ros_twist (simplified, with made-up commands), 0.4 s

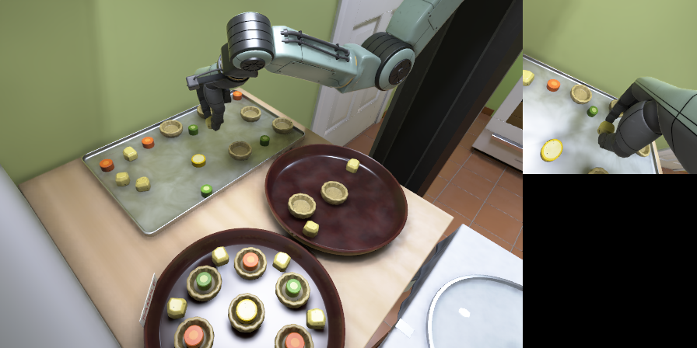R 587 -306 73, -1 -3 -100, -30 -95 3, 9, tips 20 36 148, 21 77 150, 8 52 83, -14 49 74. Base. Camera 969 167 511, -54 -44 -71, -68 73 7

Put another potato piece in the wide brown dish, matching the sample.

twist: {linear: {x: -0.046, y: 0.099, z: 0.034}, angular: {x: 0.00, y: -0.01, z: 0.70}}
gripper: {position: 0.000}
thumb: {thumb_x: 0.000, thumb_y: 0.000, thumb_z: 0.000}
index: {index_x: 0.000, index_y: 0.000, index_z: 0.000}
middle: {middle_x: 0.000, middle_y: 0.002, middle_z: -0.003}
ring: {ring_x: 0.000, ring_y: 0.002, ring_z: -0.003}
cmd_vel: {linear: {x: 0.000, y: 0.000}, angular: {z: 0.000}}
